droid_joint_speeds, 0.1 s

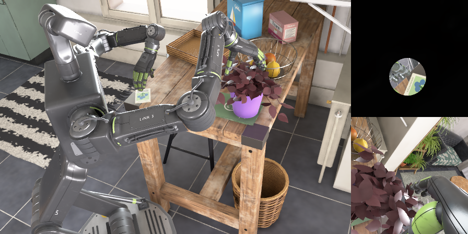R joints 103 22 -74 80 68 -92 54, 585 -78 272, 0 0 -100, 100 0 0, 96, tips 15 -12 123, 21 106 124, 4 106 125, -13 107 122, -28 104 102. L joints 42 66 -35 117 117 -111 -91, 283 290 69, 0 0 -100, 81 59 0, 88, tips 15 5 124, 21 -98 125, 4 -98 126, -12 -99 122, -28 -99 105. Torso joints 409. Camera 139 -993 949, 15 74 -66, 95 -28 -10

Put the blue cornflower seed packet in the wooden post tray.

[-0.02, 0.01, -0.01, 0.02, -0.01, 0.01, 0.01, 0.00, 0.000, 0.000, 0.000, 0.000, 0.000, 0.000, 0.000, 0.000, 0.000, 0.000, 0.000, 0.000, 0.000, 0.000, 0.000, 0.29, -0.09, -0.46, 0.06, -0.07, -0.16, -0.45, 0.09, 0.000, 0.000, 0.000, 0.000, 0.000, 0.000, 0.000, 0.000, 0.000, 0.000, 0.000, 0.000, 0.000, 0.000, 0.000, 0.009]
